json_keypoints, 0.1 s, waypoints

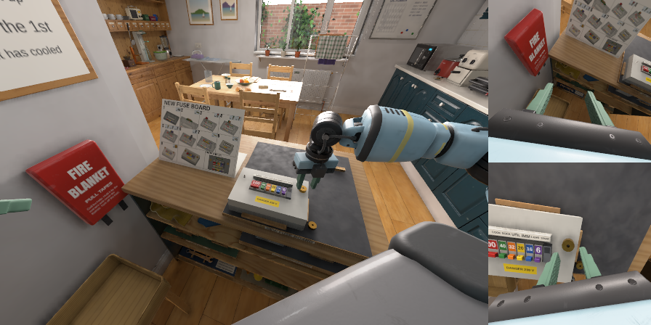R 435 -348 126, 0 0 -100, -29 -96 0, 38. L 453 307 301, 61 -28 -74, -42 -91 0, 62. Base. Head -20 40. Camera 157 -28 532, 72 -26 -64, -33 -94 0
{"right": {"points": [434.8, -348.0, 245.6, 443.5, -320.0, 125.6, 426.4, -375.5, 125.5]}, "left": {"points": [380.4, 340.8, 389.8, 435.8, 269.8, 300.5, 470.4, 344.2, 300.5]}, "base": [0.0, 0.0, 0.000], "head": [-0.341, 0.697]}

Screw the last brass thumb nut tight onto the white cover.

{"right": {"points": [382.7, -339.1, 252.9, 377.4, -310.3, 132.9, 388.3, -367.3, 132.8]}, "left": {"points": [380.1, 340.6, 389.9, 435.5, 269.7, 300.5, 470.0, 344.1, 300.6]}, "head": [-0.338, 0.697]}
